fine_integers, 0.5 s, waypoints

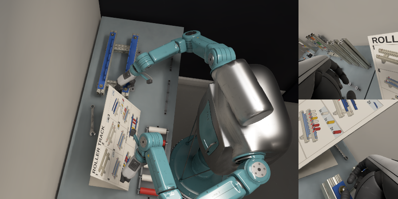R 466 -332 870, 0 0 -100, 99 15 0, 8, tips 17 31 106, 18 64 108, 7 44 74. L 493 147 1049, 0 0 -100, -70 -71 0, 9, tips 18 -30 106, 18 -64 108, 6 -44 74. Base. Camera 510 421 2365, -10 -41 -91, -99 14 4
46597,-33183,86996,-20441,-23827,-16,786,1733,3072,10614,1819,6363,10825,656,4352,7403,49258,14682,104929,29042,-11968,-17,869,1759,-3015,10614,1760,-6410,10758,644,-4359,7390,0,0,0

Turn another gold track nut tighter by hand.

46593,-33193,85854,-20439,-23826,-16,798,1718,3072,10610,1817,6368,10820,657,4335,7365,49269,14673,104925,29042,-11968,-16,920,1801,-2984,10599,1725,-6398,10743,642,-4366,7408,-5,0,-3
